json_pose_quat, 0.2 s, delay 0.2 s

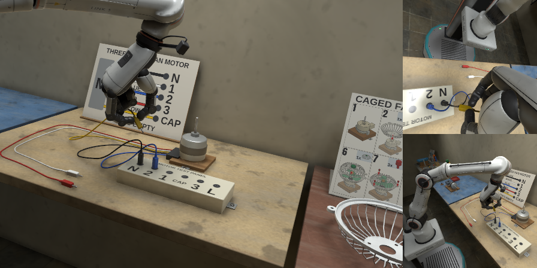R 553 -276 146, 39 -7 -92, -70 62 -35, 0, tips 24 54 154, 26 82 156, 9 64 89, -14 61 79, -31 59 72. Base. Camera -211 -757 444, 88 35 -33, 40 -91 13
{"arm": {"position": [0.553, -0.276, 0.146], "rotation": [0.164, -0.420, 0.885, -0.117], "gripper": 0.000, "thumb": [0.024, 0.054, 0.154], "index": [0.026, 0.082, 0.156], "middle": [0.009, 0.064, 0.089], "ring": [-0.014, 0.061, 0.079], "little": [-0.031, 0.059, 0.072]}, "base": [0.000, 0.000, 0.000]}

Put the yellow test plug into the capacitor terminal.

{"arm": {"position": [0.585, -0.338, 0.148], "rotation": [0.268, -0.312, 0.907, -0.085], "thumb": [0.027, 0.072, 0.145], "index": [0.029, 0.064, 0.146], "little": [-0.030, 0.059, 0.073]}}
